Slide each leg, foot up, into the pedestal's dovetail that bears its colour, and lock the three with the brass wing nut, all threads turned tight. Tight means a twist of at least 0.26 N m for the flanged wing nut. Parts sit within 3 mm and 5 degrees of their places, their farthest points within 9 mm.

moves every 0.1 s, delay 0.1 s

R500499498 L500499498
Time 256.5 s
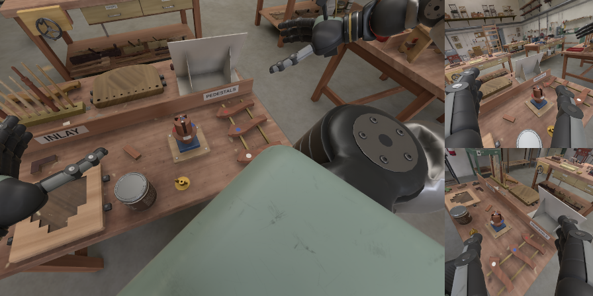C557 R538568379421549537533483593126t500425645i523574647m500574647r477574647e619556284 L419570302520507598595524479126t500576645i523426647m500426647r477426647e418628200 E454556

B501498496
B504492485
B508484471
B512477457
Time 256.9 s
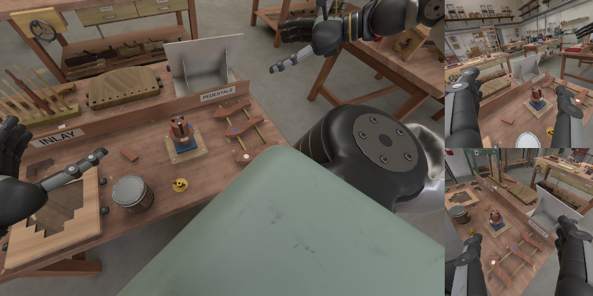C556 R538567380421549537533483593126t500425645i523574647m500574647r477574647e619556286 L420570302520507598595524479126t500576645i523426647m500426647r477426647e418628200 E454556

B514470446
B516465437
B517462431
B518462429
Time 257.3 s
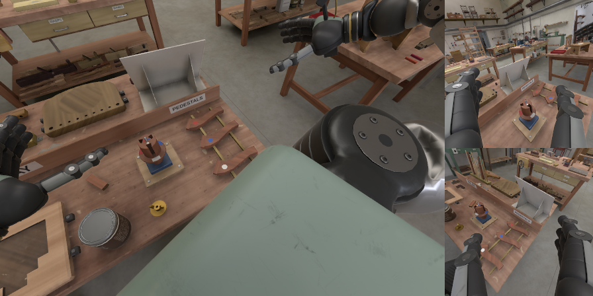C557 R538568379421549537533483593126t500425645i523574647m500574647r477574647e619556284 L420570302520507598595524479126t500576645i523426647m500426647r477426647e418628200 E454556

B518461428
B517463431
B515468439
B512473449
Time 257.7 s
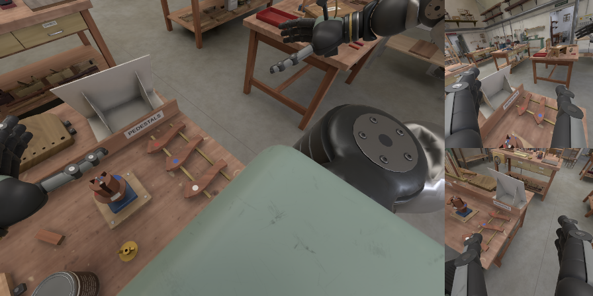C557 R538568379421549536533484593126t500425645i523574647m500574647r477574647e617556284 L420570301520507598595524479126t500576645i523426647m500426647r477426647e418628196 E454556

B510478459
B507486474
B503494488
hold
